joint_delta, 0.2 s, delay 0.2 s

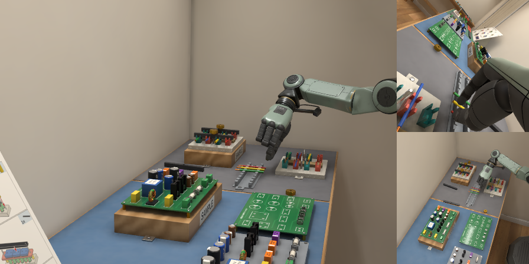R joints 28 36 58 51 -100 -108, 669 -117 909, 23 20 -95, 9 97 22, 0, tips 19 42 148, 22 70 151, 8 52 90, -13 48 80. Torso joints 707. Base. Camera 399 1483 1320, 30 -93 -21, -95 -31 2

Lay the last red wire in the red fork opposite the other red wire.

R492512441494536469501t500500500i500500500m500500500r500500500 B500500500
